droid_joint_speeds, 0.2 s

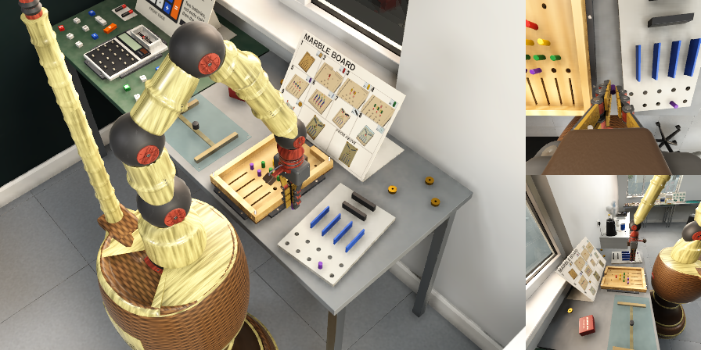R joints 14 -5 40 120 -2 24 -11, 375 -88 86, 0 -2 -100, -1 -100 2, 9. Torso joints 160. Camera -386 -840 1499, 42 48 -77, 71 -70 -5

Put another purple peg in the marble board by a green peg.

[-0.75, 0.05, -0.02, -0.06, -0.04, 0.03, 0.90, 1.00, 0.000]
